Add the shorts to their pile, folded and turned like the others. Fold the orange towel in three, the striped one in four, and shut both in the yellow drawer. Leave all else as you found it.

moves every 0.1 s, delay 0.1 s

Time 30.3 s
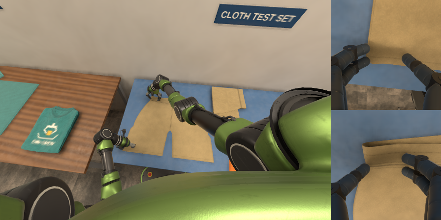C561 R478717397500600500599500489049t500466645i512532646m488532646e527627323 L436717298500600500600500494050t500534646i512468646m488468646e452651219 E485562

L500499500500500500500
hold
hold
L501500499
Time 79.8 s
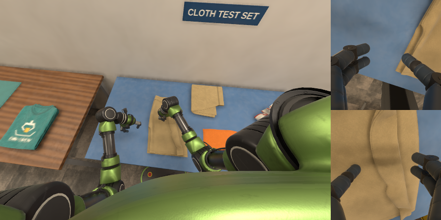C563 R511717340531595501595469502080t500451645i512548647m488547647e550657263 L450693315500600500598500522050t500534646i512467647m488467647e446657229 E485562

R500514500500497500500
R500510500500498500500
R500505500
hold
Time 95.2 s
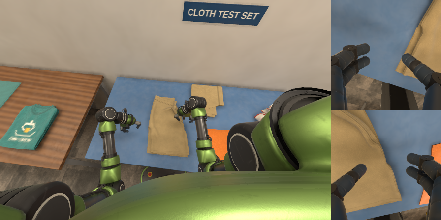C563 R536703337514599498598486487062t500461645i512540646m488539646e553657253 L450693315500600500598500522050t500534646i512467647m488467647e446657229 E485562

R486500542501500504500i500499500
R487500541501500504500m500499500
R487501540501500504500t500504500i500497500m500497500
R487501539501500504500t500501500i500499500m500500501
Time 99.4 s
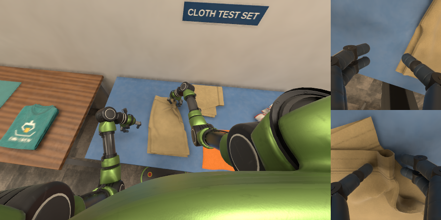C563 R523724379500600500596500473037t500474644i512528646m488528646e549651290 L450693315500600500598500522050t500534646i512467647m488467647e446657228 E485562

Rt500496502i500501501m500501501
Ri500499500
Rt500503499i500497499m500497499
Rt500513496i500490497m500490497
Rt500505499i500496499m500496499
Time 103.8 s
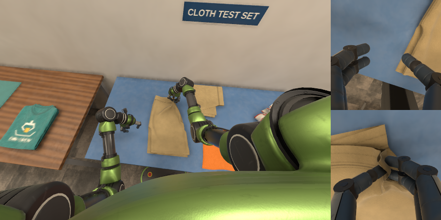C563 R520717383500600500598500481000t500495641i512507644m488506643e548648296 L450693315500600500598500522050t500534646i512467647m488467647e446657228 E485562

R493494512500497500500
R494495511500496500500
R496496511
R498498508500497500500
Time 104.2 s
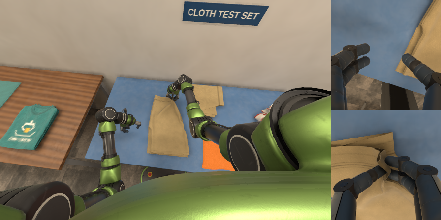C563 R518716387500600500599500485000t500495641i512507644m488506643e547646300 L450693315500600500598500522050t500534646i512467647m488467647e446657228 E485562

R499500507
R500503504
R501506504
R502509503
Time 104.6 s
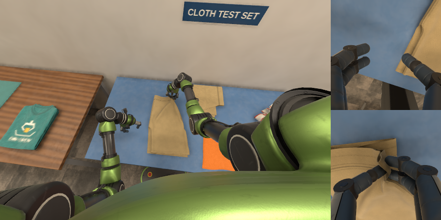C563 R518716390500600500599500487000t500495641i512507644m488506643e547644303 L450693315500600500598500522050t500534646i512467647m488467647e446657228 E485562

R502511501
R502511500
R502510500
R502507500
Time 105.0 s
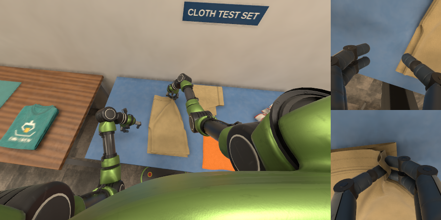C563 R518720390500600500599500487000t500495641i512507644m488506643e547643305 L450693315500600500598500522050t500534646i512467647m488467647e446657228 E485562

hold
hold
hold
hold
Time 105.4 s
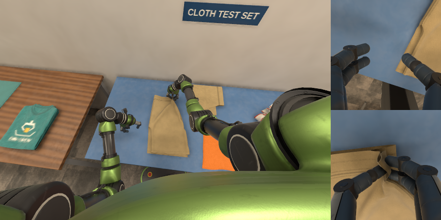C563 R519722391500600500599500487000t500495641i512507644m488506643e547643305 L450693315500600500598500522050t500534646i512467647m488467647e446657228 E485562

R502499499t500517491i500485494m500486494
R503499498t500506498i500494498m500495498
R504499498t500494503i500505502m500506502
R504499498t500488504i500510502m500511503
R504499499t500485504i500513502m500513502
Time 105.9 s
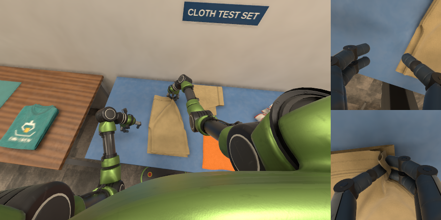C563 R520722390500600500599500487004t500490643i512510645m488511645e547643305 L450693315500600500598500522050t500534646i512467647m488467647e446657228 E485562

R504499499t500489503i500509502m500509502
R504499499t500493501i500506501m500506501
R505499498t500496500i500504500m500504500
R505499498t500496500i500504500m500504500
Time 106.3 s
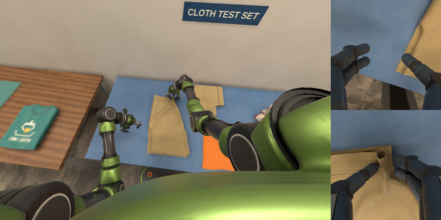C563 R521722390500600500599500487025t500478646i512520647m488520647e548643305 L450693315500600500598500522050t500534646i512467647m488467647e446657228 E485562

R505499498
R504499499t500496500i500504500m500504500
R504499498i500504500m500504500
R504499498t500495500i500505500m500505500
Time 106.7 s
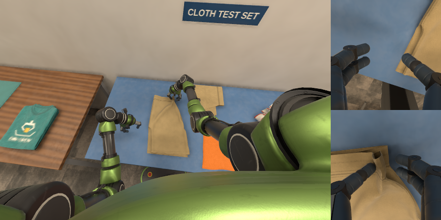C563 R523722390500600500599500487033t500474646i512524647m488524647e548643304 L450693315500600500598500522050t500534646i512467647m488467647e446657228 E485562

R504499498t500497500
R504499499t500495500i500505500m500505500
R505499499
R509496498t500497500i500503500m500503500
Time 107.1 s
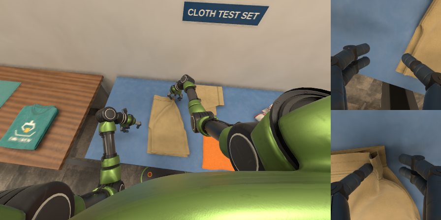C563 R524722390500600500599500487043t500469646i512529647m488530647e549644304 L450693315500600500598500522050t500534646i512467647m488467647e446657228 E485562

R514493497t500497500i500503500m500503500
R517488496t500498500m500502500
R518484496t500498500i500502500m500502500
R516478494
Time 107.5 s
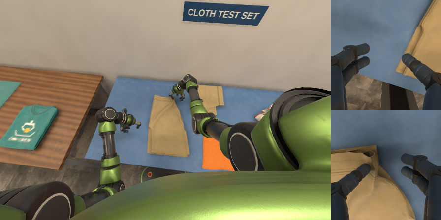C563 R529719389500600500599500487048t500467646i512532647m488532647e551645302 L450693315500600500598500522050t500534646i512467647m488467647e446657228 E485562

R514473492t500498500i500502500m500502500
R513471489500499500500
R513470487500497500500t500498500i500502500m500502500
R514472485500496500500
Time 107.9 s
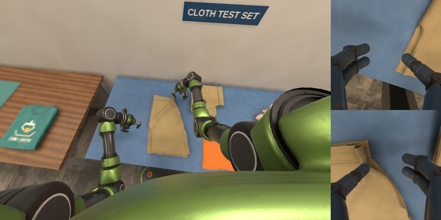C563 R533710386500600500599500488051t500465646i512534647m488534647e552647298 L450693315500600499598500522050t500534646i512467647m488467647e446657228 E485562

R515474483500495500500t500498500i500502500m500502500
R516476482500494500500
R516478481500493500500t500498500i500502500m500502500
R516480480500493500500
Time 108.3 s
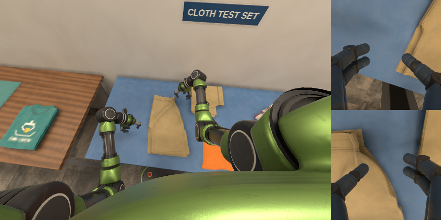C563 R538702381500600501600500494055t500463646i512535647m488535647e554650293 L450693315500600500598500522050t500534646i512467647m488467647e446657228 E485562

R515483479499494500500t500498500i500502500m500502500
R514485479499494500500t500499500
R513488480499495500500t500498500i500502500m500502500
R512490481500495500500
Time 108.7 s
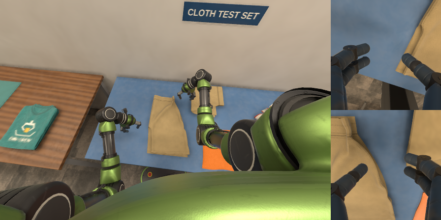C563 R543697375499600501600501501058t500462646i512537647m488537647e555651289 L450693315500600500598500522050t500534646i512467647m488467647e446657228 E485562

R510492483500496500500t500499500
R507495488
hold
hold
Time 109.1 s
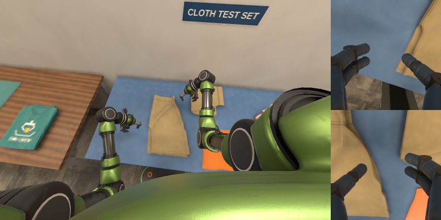C563 R546695371499600501600501505059t500461646i512537647m488537647e556652286 L450693315500600500598500522050t500534646i512467647m488467647e446657228 E485562

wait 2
R499497499 L500497499
R500490499e500491501 L500491499e500491501
R500481499e500482501 L500481499e500482501
R500472499e500474501 L500473499e500474501
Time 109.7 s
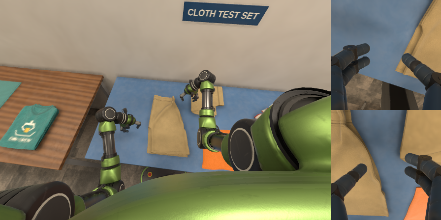C563 R546694370499600500600501505059t500461646i512537647m488537647e556650286 L450691315500600499598500522050t500534646i512467647m488467647e446655228 E485562

R500468499e500471502 L500468498e500472501
R500467498e500471502 L500468498e500472502
R500472499e500472501 L500472499e500472501
R500480499e500475500 L500480499e500476500
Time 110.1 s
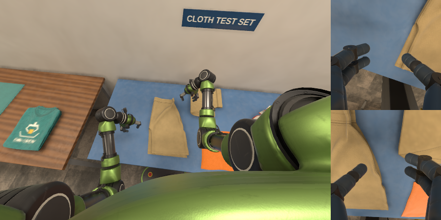C561 R542689377499600501600501505059t500461646i512537647m488537647e552646293 L446686322500600500598500522050t500534646i512467647m488467647e442651236 E485562

hold
hold
hold
hold
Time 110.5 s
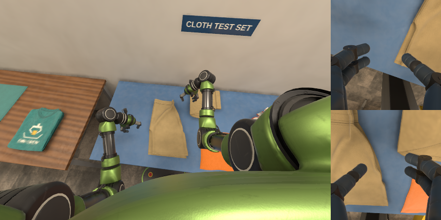C562 R540694377499600500600501506059t500461646i512537647m488537647e550651293 L444691320500600499597500523050t500534646i512467647m488467647e441656234 E485562

R489501498501495499500 L496502500499495501500i500499500m500499500
R479504497501490498500i500501500m500501500 L492505500498490501500t500501500
R469507495502486498500 L489509500498485502500
R465508495502484498500 L487510500498483502500t500502500i500498500m500498500
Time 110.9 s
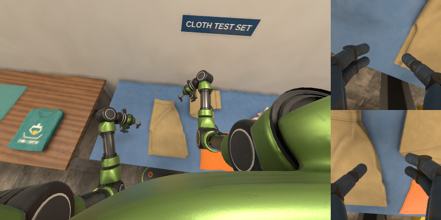C562 R534695377501600501599499514060t500461646i512538647m488538647e549651292 L442693321499600498595501531051t500535646i512467647m488467646e441656233 E485562

R463508493503483498500 L486511500498482502500
R461509492503482498500t500499500 L486511500498481502500
R459509490503481499500 L485511500498481502500
R458510489503480499500 L485511500498480502500t500501500i500499500m500499500
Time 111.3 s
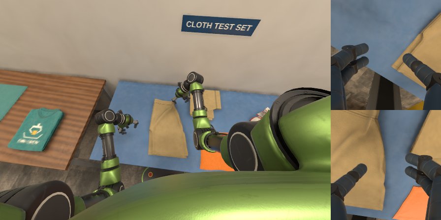C562 R522698375503600505594496533060t500461646i512538647m488538647e545651292 L438697321498600495586504550054t500536646i512465647m488465646e442656232 E485562

R457510487503479499500 L484512500498480502500
R456510485503479499500i500501500m500501500 L484512500498479502500t500502500i500498500m500498500
R455510483503478499500 L484513500499479501500
R455510481503478499500 L484512500499478501500
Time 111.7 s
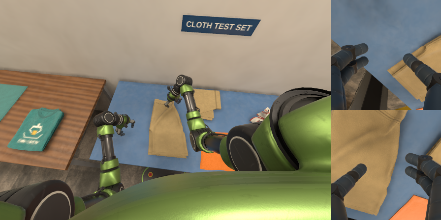C562 R508702371502600509584493554061t500460646i512538647m488539647e541651291 L433701321498600491573507568057t500537646i512464647m488464646e442656231 E485562

R455511478503477499500 L483512499500478501500
R455511476503477499500t500499500i500501500m500501500 L483512499500478502500t500501500i500499500m500499500
R456511474503477500500 L483513499500479502500
R456510473502477500500 L483512500501479502500t500502500i500498500m500498500
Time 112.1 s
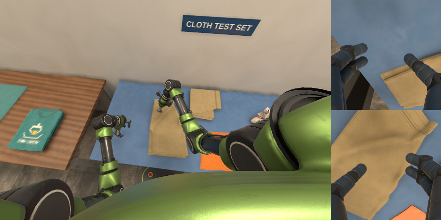C562 R493705364501599513567490574062t500460646i512539647m488539647e537651289 L427705321499600490553509584058t500538646i512463646m488463646e443656229 E485562

R457510472502477500500 L483512499501480501500
R459510470502477500500t500499500i500501500m500501500 L483511499502480501500i500498500m500498500
R461510469502477500500 L484511499502480501500
R462510467502477501500 L484511499502481502500t500501500
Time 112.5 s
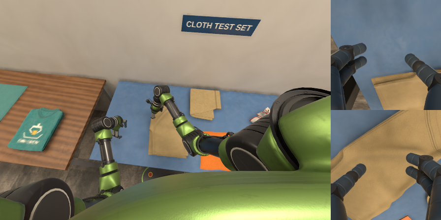C562 R479709354498599515546487588063t500459646i512540647m488540647e533651287 L422709321500600491533508594061t500540646i512462646m488462646e443656227 E485562

R464510466502478501500 L484510499502481502500i500499500m500499500
R466510465502478501500 L484510499503482501500t500502500i500499500m500498500
R469509465501479501500 L485509499503483501500
R471508466501480501500 L486509499503484501500i500499500
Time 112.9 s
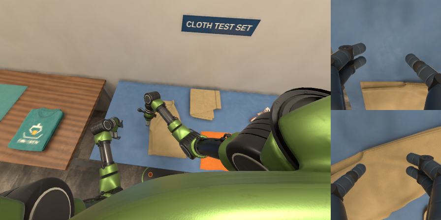C562 R468712344493598516522485596064t500459646i512540647m488540647e530651284 L416712321501600494512506599064t500541646i512461646m488460646e444656226 E485562

R473508466501481501500 L486508499503485501500i500499500
R475508467501481501500 L487507499504486501500
R478507468501482500500 L488506499504487501500
R481506470500484500500 L489506499504489501500
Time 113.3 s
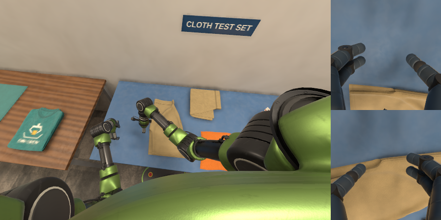C562 R459715333490598516501484599064t500459646i512540647m488540647e528652282 L412715321501600498496502600064t500541646i512460646m488460646e445655225 E485562

R487504478500489500500 L493504499502492501500
hold
L499500500
hold
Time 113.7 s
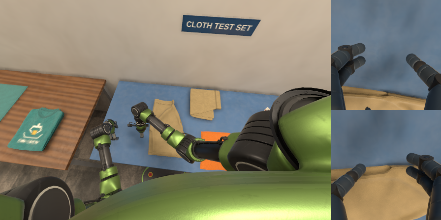C562 R456716328488598515492484598064t500459646i512540647m488540647e527652281 L410716322500600499489501599065t500541646i512460646m488460646e445655225 E485562

hold
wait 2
R502499499 L502498499
hold
hold
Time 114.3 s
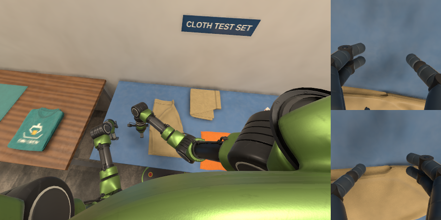C562 R456716328488598515492484598064t500459646i512540647m488540647e527652281 L410716322500600499489501599065t500541646i512460646m488460646e445655225 E485562

R501499500 L501499500
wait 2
B499496496
B497486486
L502499499 B493471473
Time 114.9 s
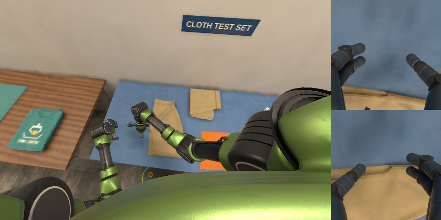C562 R457716328489598515493484599064t500459646i512540647m488540647e530652281 L411716322500600499490501599065t500541646i512460646m488460646e448655226 E485562

B490457460
B487447450
B486443445
B486444446
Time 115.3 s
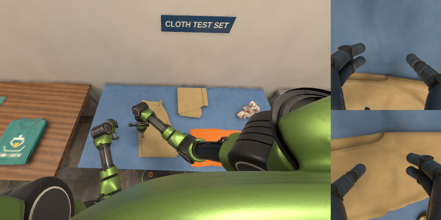C562 R468719327489598515496484599064t500459646i512540647m488540647e541654276 L422719323500600499494501600065t500541646i512460646m488460646e455658225 E485562

B488450452
B490460461
B493473474
B497488488
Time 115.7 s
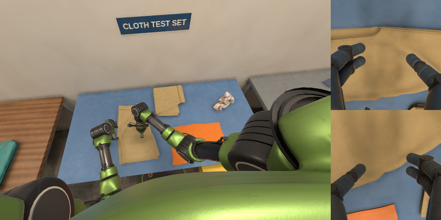C561 R461712328488598515495484599064t500459646i512540647m488540647e531648279 L415712323499600499492501600065t500541646i512460646m488460646e448652225 E485562

hold
hold
hold
hold
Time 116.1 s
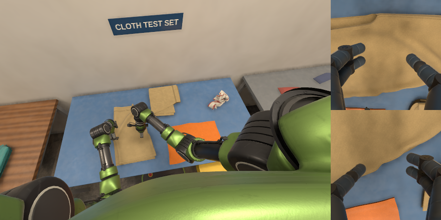C562 R460716325488598515492484598064t500459646i512540647m488540647e531651278 L414716319500600499489501599065t500541646i512460646m488460646e450655222 E485562

hold
hold
hold
hold
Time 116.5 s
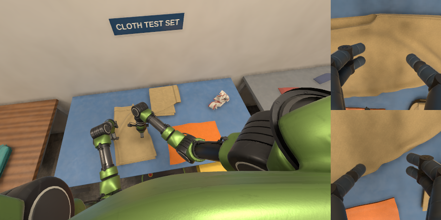C562 R463715325488598515493484598064t500459646i512540647m488540647e533651277 L417715319500600499490501599065t500541646i512460646m488460646e451655221 E485562

hold
E508500
E529500
E552500
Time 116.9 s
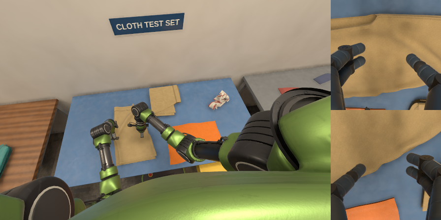C562 R462716325488598515493484598064t500459646i512540647m488540647e533651277 L416716319500600499490501599065t500541646i512460646m488460646e451655222 E486562

E562500
E549500
hold
hold
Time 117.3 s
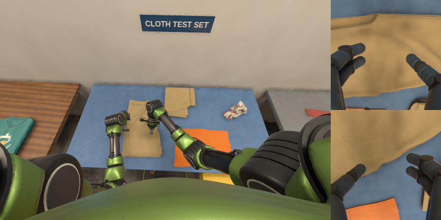C561 R476712334491598517512484598064t500459646i512540647m488540647e536648274 L430712337500600499509501600065t500541646i512460646m488460646e445652235 E499562

hold
hold
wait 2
R501502499499500500500 L501502499
R500505500 L500505499
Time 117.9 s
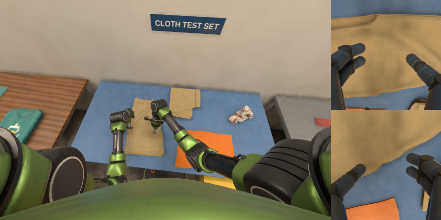C562 R484713330492598517516484597064t500459646i512540647m488540647e541648267 L438713335500600499514501599065t500541646i512460646m488460646e448652232 E500562

R500509500498499499500 L500509499
R499511501498499499500 L499511499500499500500
R499513500497499498500 L500513499
R499514501497499498500 L500514499
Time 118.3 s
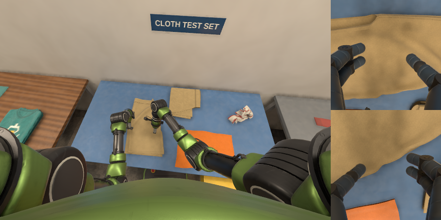C562 R484716330493599515515486598064t500459646i512540647m488540647e540647269 L438716335500600499513501599065t500541646i512460646m488460646e448652233 E500562

R499515501496498498500 L500515498500499500500
R499516501496498498500 L499516498
R499517501496498498500 L499516499501499500500
R499517502496499498500 L499517499501499500500
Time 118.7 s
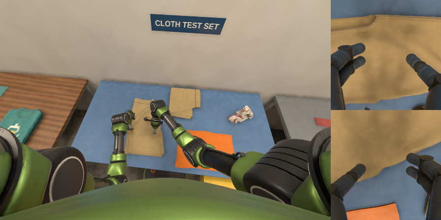C562 R483721331495599510513490599064t500459646i512540647m488540647e537645273 L438721335500600499512501599065t500541646i512460646m488460646e448652233 E500562

R499517502496499498500 L499517499
R499516502496499498500 L499517499500499500500
R499515501496498499500 L499516499500499500500
R499515501496498499500 L500515499500498500500
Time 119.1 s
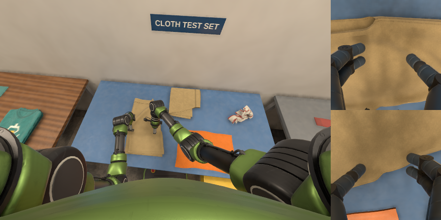C562 R483727331498600506512495599064t500459646i512540647m488540647e533642279 L437727335500600500511500599065t500541646i512460646m488460646e448652234 E500562

R499514501497498499500 L500514498
R499513500497499498500 L500513498
R499511500 L500511499
R499509500498499499500 L500510499
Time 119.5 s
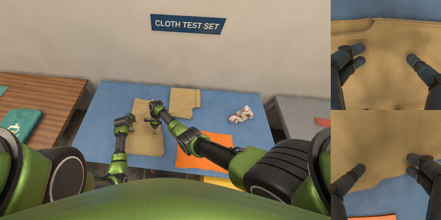C562 R482732332499600502510498599064t500459646i512540647m488540647e529638285 L437732334500600499510501600065t500541646i512460646m488460646e448652235 E500562

hold
L500503499
hold
hold
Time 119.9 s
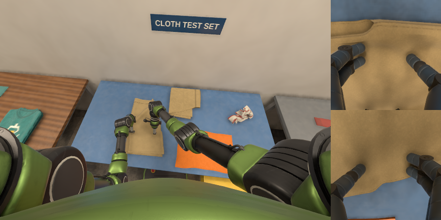C562 R482734332500600500509500600064t500459646i512540647m488540647e527636287 L437734334500600499510500600065t500541646i512460646m488460646e448653235 E500562

hold
R501500499 L501500499
R501502499 L501501499
R501503499 L501502500
R501503499 L501503500
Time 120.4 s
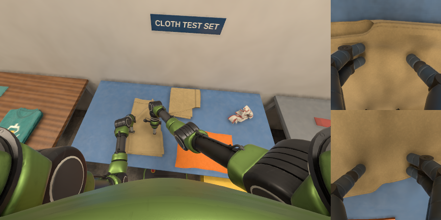C562 R482735332500600500509500600064t500459646i512540647m488540647e527636287 L437734334500600500510500600065t500541646i512460646m488460646e448653236 E500562

R501503499 L501504499
R501503499 L501504499
R501503499 L500504499
R501503499 L500503499
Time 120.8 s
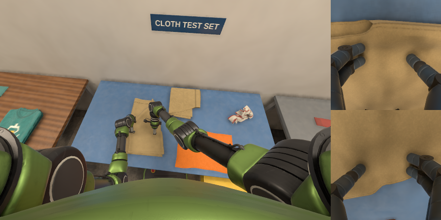C562 R482736332500600500509500600064t500459646i512540647m488540647e526635288 L437736335500600500510500600065t500542646i512460646m488460646e448653236 E500562

R501503499 L500503499
R501503499i500501500m500501500 Li500499500
hold
R501502499
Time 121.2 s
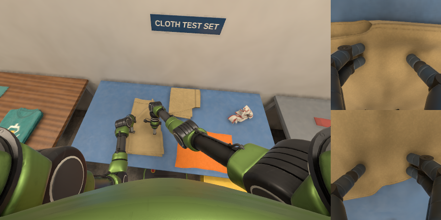C562 R482736332500600500509500600064t500459645i512540646m488540646e525635290 L436736335500600500510500600065t500541646i512460646m488460646e448653237 E500562

L500503499
Lm500500501
Li500499501
hold
Ri500502501m500502501 L500502498
Rt500499500 Lt500501499
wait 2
R501501498t500504500i500498500m500498500 Lt500496500i500503500m500503500
Rt500510499i500493499m500493499 Lt500489499i500508499m500508499
